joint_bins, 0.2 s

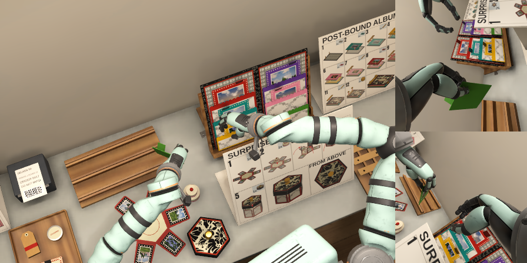R joints 109 64 -80 106 94 -59 68, 563 -71 315, 12 17 -98, 88 43 19, 22, tips 12 22 105, 20 56 106, 5 57 105. L joints 69 51 -41 113 68 -77 38, 578 87 244, 44 2 -90, -62 73 -29, 0, tips 12 -34 104, 19 -44 105, 5 -43 105. Torso joints 210. Base. Camera 11 247 1676, 39 -16 -91, -38 -93 0

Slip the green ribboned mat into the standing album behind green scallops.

126 129 138 128 146 137 94 70 128 128 128 128 128 128 128 128 128 128 138 134 143 151 138 107 1 128 128 128 128 128 128 128 128 128 128 128 128 128
